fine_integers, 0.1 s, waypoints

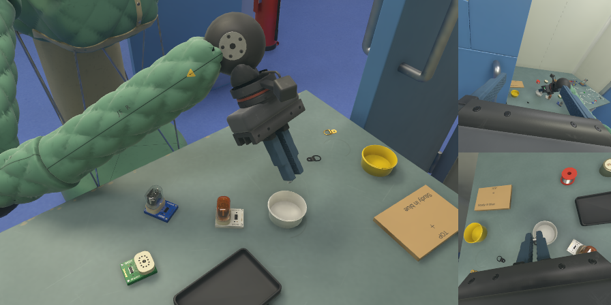R 876 -191 78, 61 -2 -79, -4 -100 -1, 9. L 662 149 362, 79 -60 -10, -59 -80 12, 110. Camera 1100 -581 541, -48 53 -70, 73 68 2
87592,-19089,7806,29663,-662,10167,896,66204,14851,36223,19495,-5268,16911,11000

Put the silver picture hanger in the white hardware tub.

88888,-20153,7222,29507,-1487,9827,740,66215,14880,36202,19491,-5283,16919,11000
